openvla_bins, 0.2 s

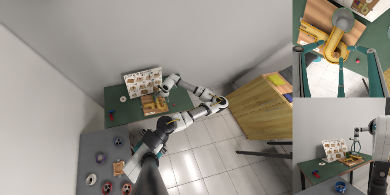R 166 24 1025, -1 43 90, 98 -17 9, 74, tips 0 -72 199, 25 15 199, -25 14 199. Base. Head -48 64. Camera 1048, 0 -43 -90

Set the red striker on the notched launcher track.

96 134 124 128 133 139 109 128 128 128 128 128 128 128 128 128 128 128 128 128 128
